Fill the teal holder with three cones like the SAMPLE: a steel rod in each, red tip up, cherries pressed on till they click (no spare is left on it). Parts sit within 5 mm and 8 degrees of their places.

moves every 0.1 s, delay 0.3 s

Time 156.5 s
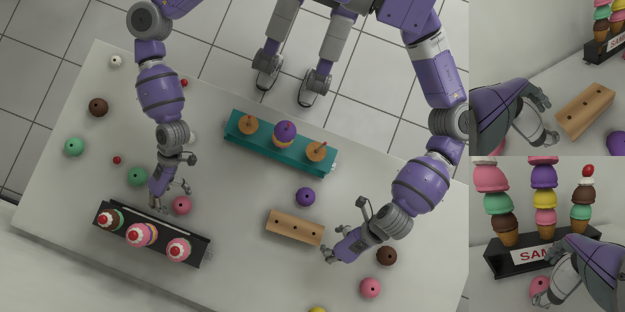C582 R455860271535582455421500439066t515506624i523587625m507588625r490540566e443809381 L564854242479597514554499584046t515484624i524423625m506423625r490460567e630807316

hold
hold
hold
hold
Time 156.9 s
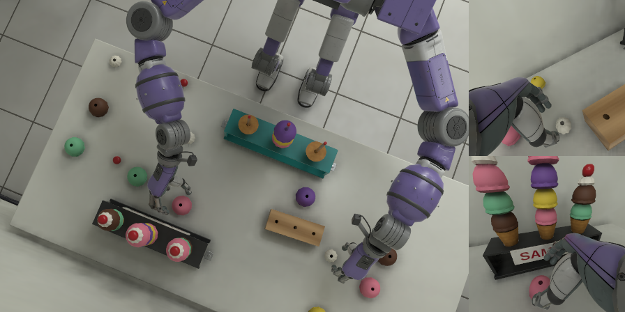C582 R455860271535582455421500439066t515506624i523587625m507588625r490540566e443809381 L570862230484598507538499593046t515484624i524423625m506423625r490460567e624808314

hold
R501511499
R502522497
R503526496
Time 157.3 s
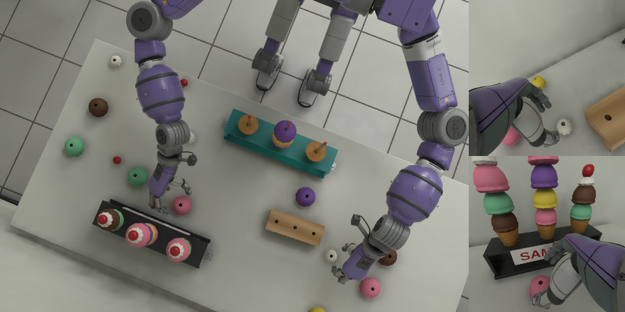C582 R455860271535582455421500439066t515506624i523587625m507588625r490540566e443809381 L570862230484598507538500593046t515484624i524423625m506423625r490460567e624808314

R503523496
R502520497
R502517498 L500500500
R501510499
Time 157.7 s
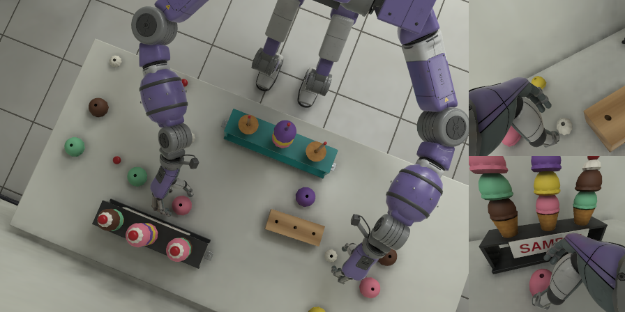C582 R456868270535582455421500438066t515506624i523587625m507588625r490540566e445813380 L570862230484598507538500593046t515484624i524423625m506423625r490460567e624808314

hold
hold
Rt500503500i500497500m500497500
Rt500505500i500494500m500495500
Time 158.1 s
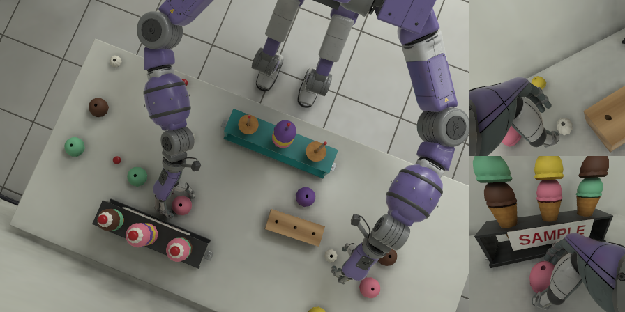C582 R457874269535582455421500439066t515506624i523587625m507588625r490540566e448816378 L570862230484598507538500593046t515484624i524423625m506423625r490460567e624808314

hold
Rt500504500i500495500m500495500
Rt500504500i500495500m500495500
Rt500504500i500495500m500495500
Rt500499500i500495500m500495500
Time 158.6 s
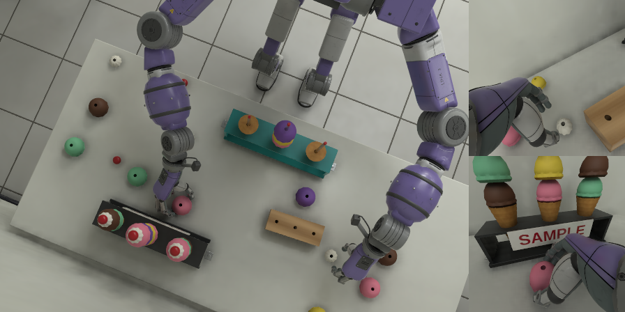C582 R457874269535582455421500439057t515511624i523582625m507583625r490540566e448816378 L570862230484598507538500593046t515484624i524423625m506423625r490460567e624808314

Rt500503500i500499500m500499500
Rt501509500i500499500m500499500r500500498
Rt501515499i500497500m500498500r500500497
R501498500t501512498m500496499
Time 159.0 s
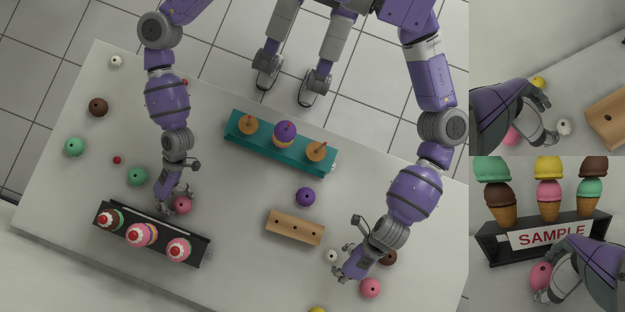C582 R457874269535582455421500439052t515511624i524577625m507578625r490540566e448816378 L570862230484598507538500593046t515484624i524423625m506423625r490460567e624808314

R501485500500499500500t500512498i499493499m500493498r500500497e493490501
R503471501500498500500i499492499r500500497e488483503
R509460506500494500500
R517457512500489500500t501512499r500500497
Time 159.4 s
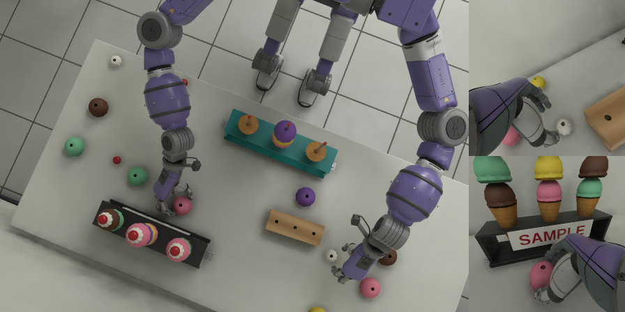C582 R457873269535582455421500439050t515515624i524579626m507580625r490540563e448816378 L570862230484598507538500593046t515484624i524423625m506423625r490460567e624808314

R523458516500485500500
R528462518500482499500
R530463519501480499500r500501498
R531463520501480500500e488475509
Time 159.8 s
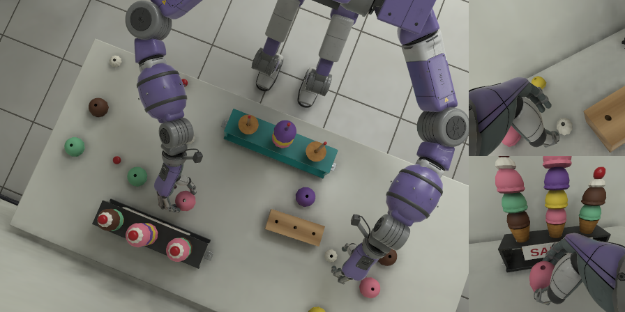C582 R462857272539582458428499430050t515514624i524578625m507579625r490540559e442809381 L570862230484598507538500593046t515484624i524423625m506423625r490460567e624808314

R531462520500480500500e490475507
R531463519500480500500r500501499
R531462519500479499500
R531462519501479499500
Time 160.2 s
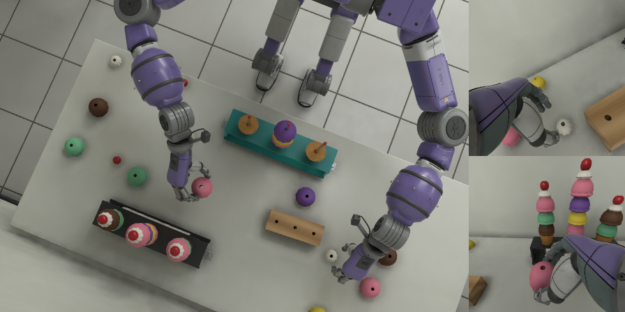C582 R475841281549582471449500414050t515514624i524578625m507579625r490541557e437800386 L570862230484598507538500593046t515484624i524423625m506423625r490460567e624808314

R532462520501480500500r499501499
R532462519500480500500
R531462519500480499500
R531462519500480499500
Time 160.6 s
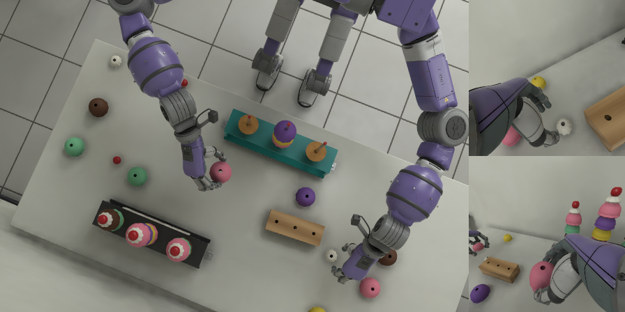C582 R488826289555582486476500403050t515514624i524578625m507579625r490542556e434792388 L570862230484598507538500593046t515484624i524423625m506423625r490460567e624808314

R532463519500480500500e504485488
R533462519500480500500e506484485
R531463518501481500500e508487483
R530463518500481499500e509487483
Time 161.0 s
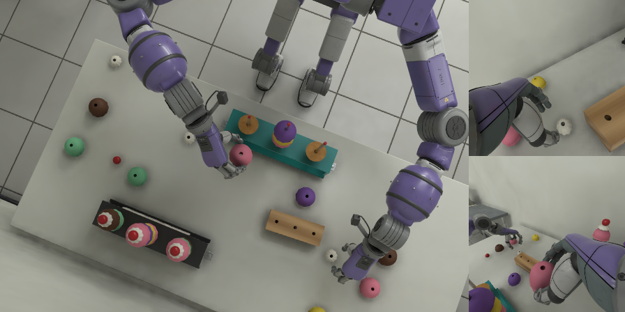C582 R501810298557582502503500400050t515514624i524578625m507579625r489543555e434787386 L570862230484598507538500593046t515484624i524423625m506423625r490460567e624808314

R526469515500483499500
R521475512500487500500
R513485507501492500500
hold
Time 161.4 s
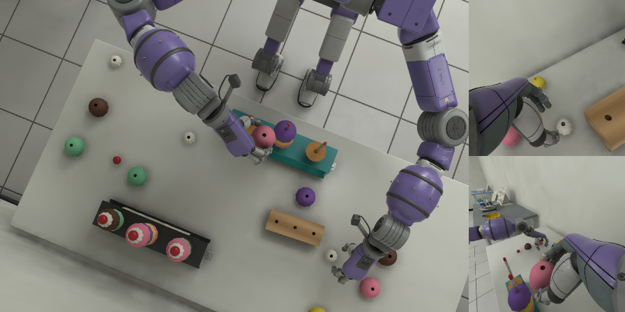C582 R514795306554582517530499405050t515514624i524578625m507579625r489543555e437781379 L570862230484598507538500593046t515484624i524423625m506423625r490460567e624808314

hold
hold
hold
R510502505
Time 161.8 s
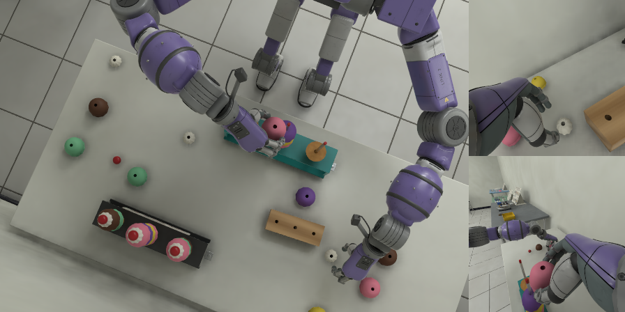C582 R518790309552582523539500408050t515514624i524578625m507579625r489543555e440778375 L570862230484598507538500593046t515484624i524423625m506423625r490460567e624808314

R520503509
R524504511
R521503510
R513504506
R505505502
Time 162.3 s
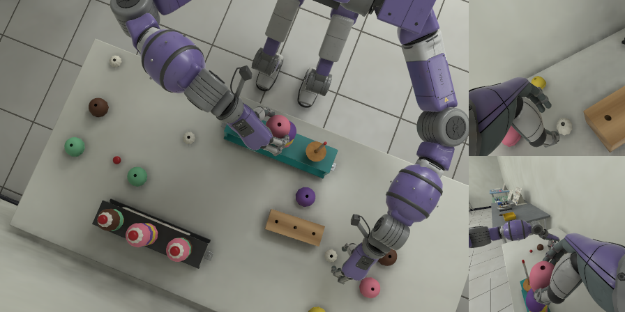C582 R522791310553582523539500408050t515514624i524578625m507579625r489543555e440778375 L570862230484598507538500593046t515484624i524423625m506423625r490460567e624808314

R501506500
R500506500
R500506500
R500505500
